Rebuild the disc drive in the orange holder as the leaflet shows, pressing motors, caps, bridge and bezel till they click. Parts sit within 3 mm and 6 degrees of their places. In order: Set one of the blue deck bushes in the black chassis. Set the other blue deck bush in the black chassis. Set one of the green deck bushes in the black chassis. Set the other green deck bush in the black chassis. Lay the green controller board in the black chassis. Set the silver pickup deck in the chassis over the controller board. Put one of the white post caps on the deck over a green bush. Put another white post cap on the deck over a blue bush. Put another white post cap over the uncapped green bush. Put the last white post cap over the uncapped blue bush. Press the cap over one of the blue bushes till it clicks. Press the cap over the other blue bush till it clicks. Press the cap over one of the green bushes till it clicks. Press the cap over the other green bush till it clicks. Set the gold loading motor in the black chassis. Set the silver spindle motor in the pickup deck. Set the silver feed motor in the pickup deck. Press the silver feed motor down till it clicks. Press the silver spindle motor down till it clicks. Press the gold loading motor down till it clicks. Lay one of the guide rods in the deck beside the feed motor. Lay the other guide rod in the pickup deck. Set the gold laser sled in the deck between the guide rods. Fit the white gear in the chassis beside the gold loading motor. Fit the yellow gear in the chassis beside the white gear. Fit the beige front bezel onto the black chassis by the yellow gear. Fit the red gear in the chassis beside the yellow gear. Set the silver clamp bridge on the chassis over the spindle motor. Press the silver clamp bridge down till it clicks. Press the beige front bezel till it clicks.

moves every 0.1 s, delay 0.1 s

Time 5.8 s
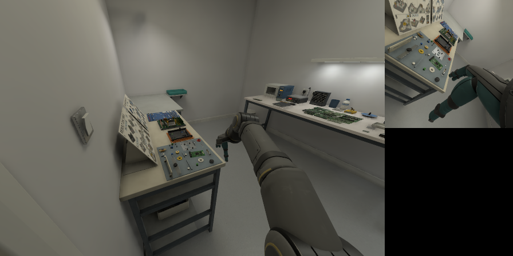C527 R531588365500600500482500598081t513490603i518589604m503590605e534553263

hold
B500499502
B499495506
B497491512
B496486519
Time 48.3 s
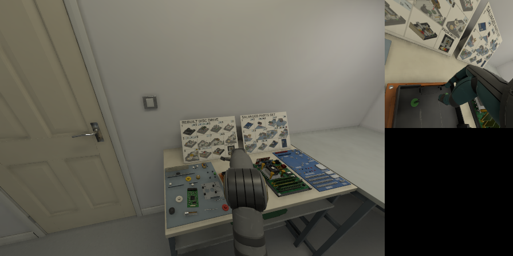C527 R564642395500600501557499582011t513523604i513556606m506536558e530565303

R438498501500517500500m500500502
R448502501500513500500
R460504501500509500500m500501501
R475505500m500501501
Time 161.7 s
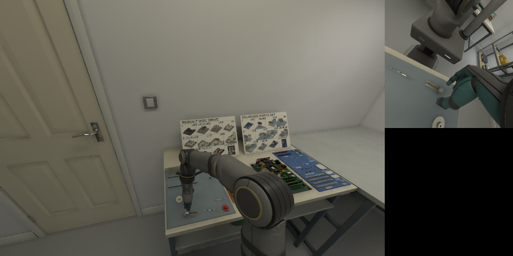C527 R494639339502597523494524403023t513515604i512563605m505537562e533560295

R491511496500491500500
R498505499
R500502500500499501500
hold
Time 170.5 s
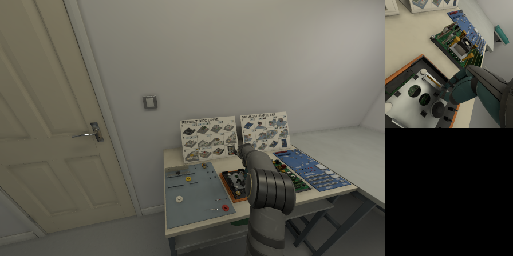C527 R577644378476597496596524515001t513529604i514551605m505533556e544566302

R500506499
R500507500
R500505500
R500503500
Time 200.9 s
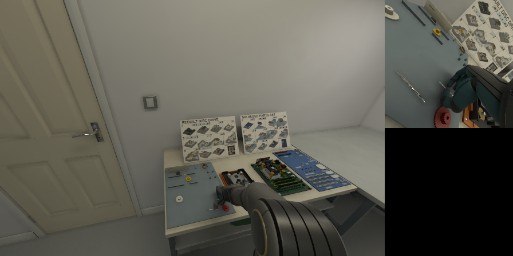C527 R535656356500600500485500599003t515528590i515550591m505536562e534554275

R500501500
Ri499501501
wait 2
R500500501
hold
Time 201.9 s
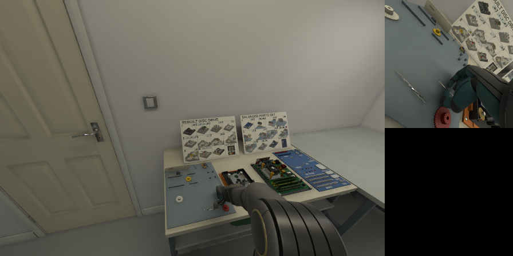C527 R535656356500600500485500599003t515528590i515550591m505536562e534554275

Rt500505500i500496500
Ri501495500
Rt500504500i501495500
Rt500503500i501495500
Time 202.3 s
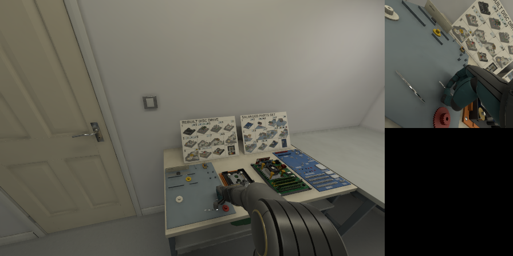C527 R535656355500600500485500599000t515533590i516546592m505536562e534554275

Rt500503500
Rt500500499i500499499
Rt500502498i500498498m500500498
Rt500503497i500497498m500500497
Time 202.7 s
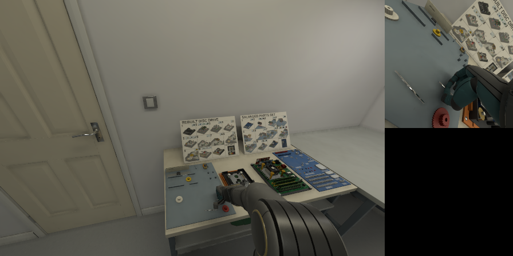C527 R535656355500600500485500599000t515533590i516544591m505536562e534554275

Rt501504498
Rm500500497
hold
Rm499498500
Rm499498499
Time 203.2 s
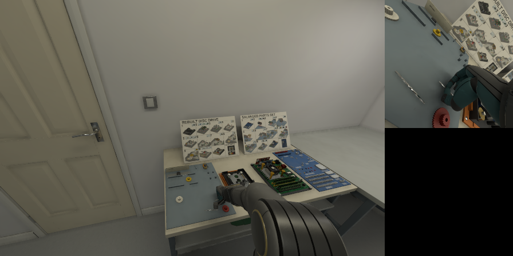C527 R535656355500600500485500599000t515533590i516544591m505535558e534554275

hold
Rm500498499
hold
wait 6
R500497501
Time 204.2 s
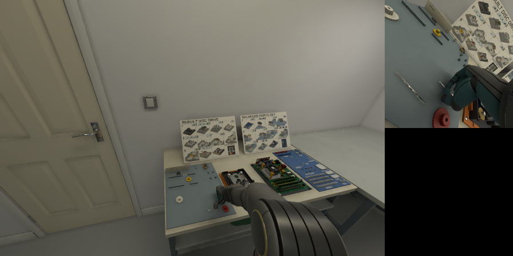C527 R535656355500600500485500599000t515533590i516544591m505533557e534554275

R500494501
R500491501
R501489501500499500500
R501487502499497500500
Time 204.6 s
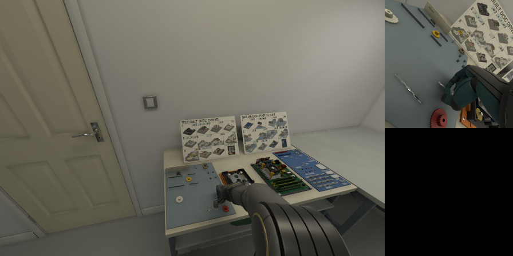C527 R535653355500600500485500599000t515533590i516545591m505533557e533554272

R503485503498494500500
R507477508496487499500
R514471514494478499500
R525472524492467497500
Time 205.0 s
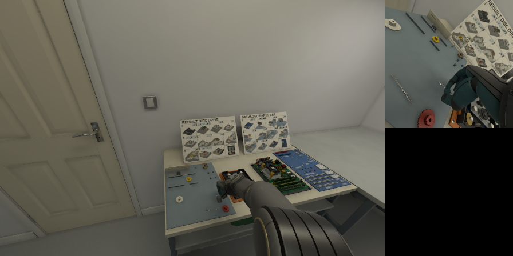C527 R536647357501600497474503597000t515533590i516545591m505533557e533554271

R535479532490458496500
R540489536489453494500
R541496535489452492500
R539499535491452491500
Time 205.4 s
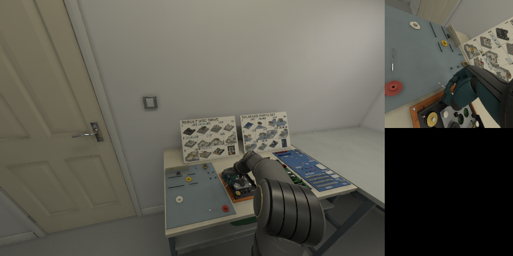C527 R551640369513598486425519563000t515534590i516545591m505533557e543560293

R539500535493452490500
R538502535495455489500
R537504534497459489500
R531509529499467491500
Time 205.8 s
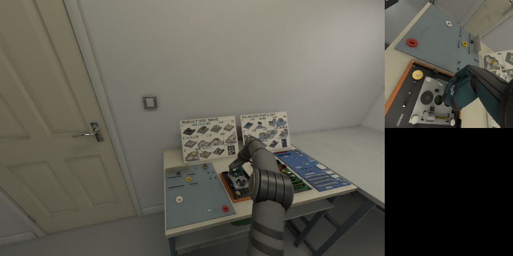C527 R566640382533594492406533510000t515534590i516545591m505533557e551578313

R524514522500476493500
R515514513500485496500
R508510507500492498500
R503505502
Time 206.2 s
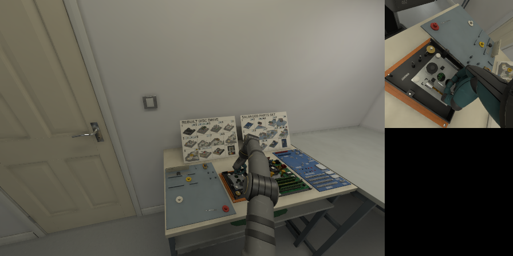C527 R572645388539592500409539488000t515534590i516545591m505533557e553589320

hold
R500500500501500499500
hold
hold
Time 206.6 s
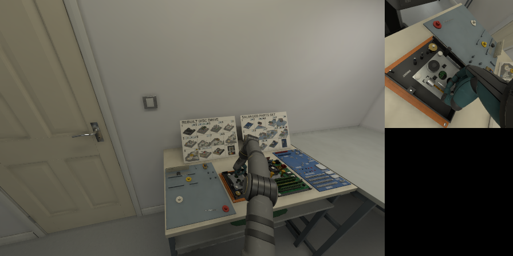C527 R573646388540592501409540487000t515534590i516545591m505533557e553590320

hold
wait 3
R499500499
R499501497500501501500
R499502495
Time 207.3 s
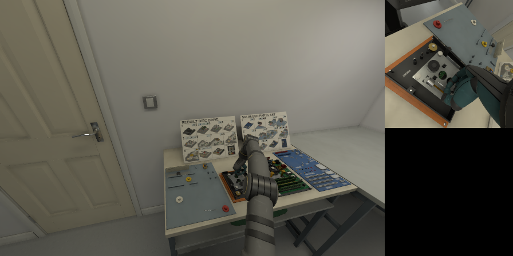C527 R573646388540592501409540487000t515534590i516545591m505533557e553589320

R499502494
R499502494
R499502494
R499503495
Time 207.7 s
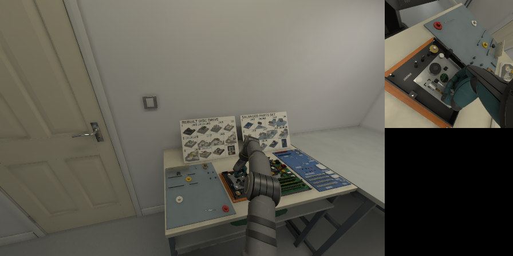C527 R572647386539592501409539488000t515534590i516545591m505533557e553586318

R499504497499501500500
R499506499
R500507500
R500506500
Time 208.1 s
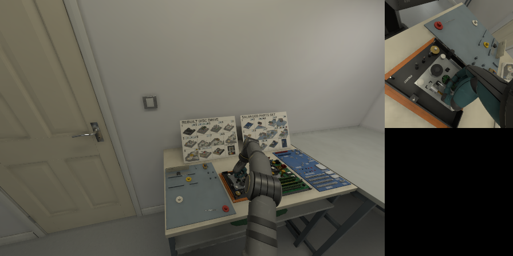C527 R572649385539592500409539488000t515534590i516545591m505533557e553585318

R500504500
hold
R500501500
hold
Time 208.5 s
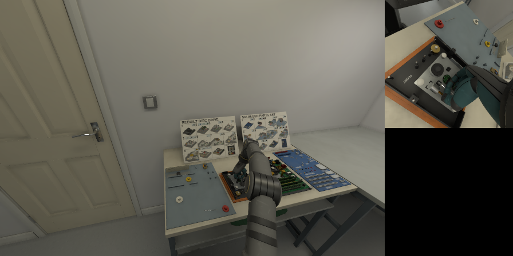C527 R572650385539592500409539488000t515534590i516545592m505533557e553586318

Rm500499501
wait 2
Rt500501499i500499499
Rt500499500i500501500m500501499
hold
Rt500498500i500502500
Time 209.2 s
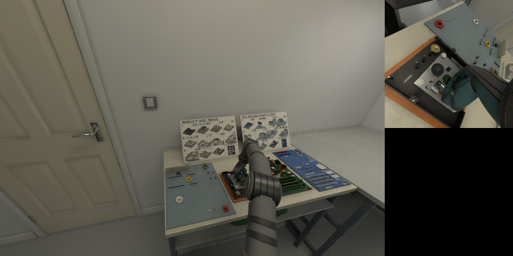C527 R572650385539592500409539488000t515533590i516545591m505533558e553586318

Rt500497500i499503500
Ri499504500
Ri499504501
R500500500i499504501
R500499500
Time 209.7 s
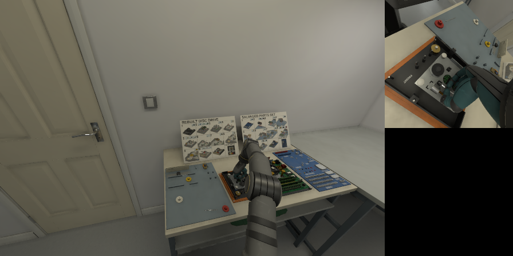C527 R572650385539592500409539488000t515530590i516547591m505533557e553585318

R499498500i499504501
R497495500
R495490500
R494486500m500501502
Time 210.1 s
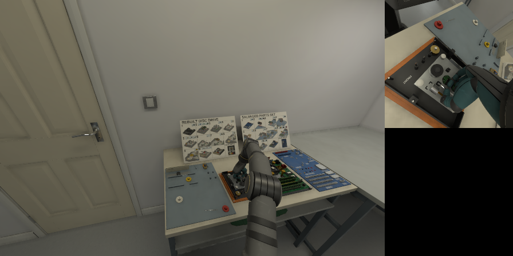C527 R571649385539592500409539488000t515530590i515551592m505533557e553585318

R493483500i500499500m500502503
R494476500m500502503
R497468500t500499501m500502503
R499467500
